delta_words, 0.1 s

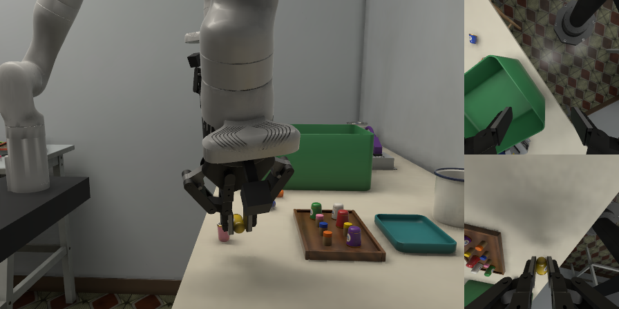R 8 169 490, 2 90 43, -98 10 -18, 17. L -27 65 957, 1 100 -8, -80 6 60, 85. Camera 232, 0 19 98, 100 0 0

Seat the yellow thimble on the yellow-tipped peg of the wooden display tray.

R right 15 up 9 away 7 tipnear 3 ccw 6 tipright 10 close 6 L right 0
